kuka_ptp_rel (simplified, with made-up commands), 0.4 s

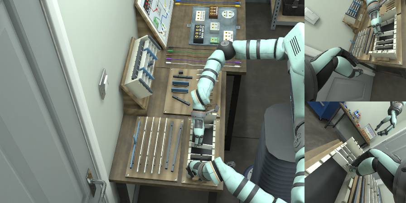R joints 85 31 -73 89 104 -45 -12, 487 116 67, 7 19 -98, -2 98 19, 0, tips 13 35 104, 18 44 105, 4 44 105. L joints 29 92 -5 111 124 -74 10, 478 347 189, 0 0 -100, -77 64 0, 18, tips 13 -24 105, 18 -54 105, 4 -55 105. Torso joints 183. Base. Camera 462 1104 1523, 13 -63 -76, -99 -14 -6

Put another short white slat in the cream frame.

R: PTP_REL {A1 -0.71, A2 -0.96, A3 0.38, A4 -1.39, A5 2.13, A6 -1.55, A7 -3.87}
L: GRIP(18.1)
